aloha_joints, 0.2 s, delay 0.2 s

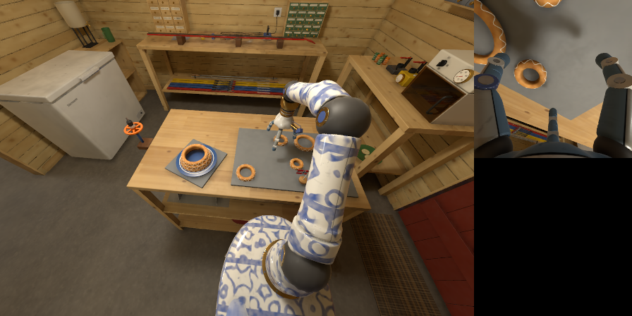R joints 11 39 17 79 -12 64 -92, 601 0 949, 0 0 -100, -17 99 0, 142, tips 0 -80 146, 69 40 146, -69 40 147. Torso joints 511. Base. Head 6 53. Camera 14 158 1528, 60 6 -80, 10 -100 0
[0.190, 0.683, 0.299, 1.373, -0.205, 1.120, -1.604, 1.00, 0.000, -0.080, 0.146, 0.069, 0.040, 0.146, -0.069, 0.040, 0.147, 0.511, 0.000, 0.000, 0.000, 0.097, 0.921]

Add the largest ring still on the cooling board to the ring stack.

[0.321, 0.804, 0.286, 1.164, -0.222, 1.206, -1.811, 1.00, 0.000, -0.080, 0.146, 0.068, 0.040, 0.147, -0.069, 0.040, 0.147, 0.511, 0.000, 0.000, 0.000, 0.096, 0.921]
